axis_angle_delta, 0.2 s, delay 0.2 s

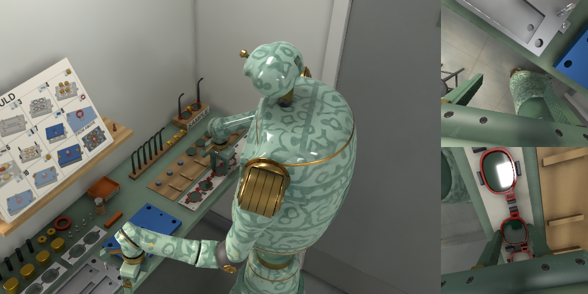R 287 -348 851, 0 -1 -100, 95 -32 0, 47. L 387 263 910, 0 0 -100, 0 -100 0, 110. Base. Camera -93 1138 2321, 18 -73 -66, -97 -26 1

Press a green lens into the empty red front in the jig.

right position: 0.0 0.0 0.3; rotation: 0.25 -0.97 0.02 0.5; gripper: 0.6
left position: 0.0 0.0 0.0
base: 0.0 0.0 0.0
